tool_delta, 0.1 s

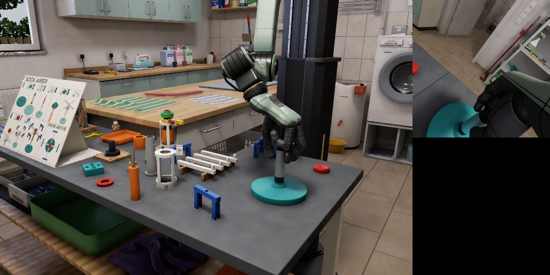R 195 290 820, 0 100 -1, 85 0 -53, 27, tips 19 33 149, 31 79 149, 8 79 149, -14 48 80. Base. Camera 402, 0 28 96, 100 0 0

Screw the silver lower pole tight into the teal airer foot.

R500500500500501456499t500500500i500499500m500500500r500500499 B500500500
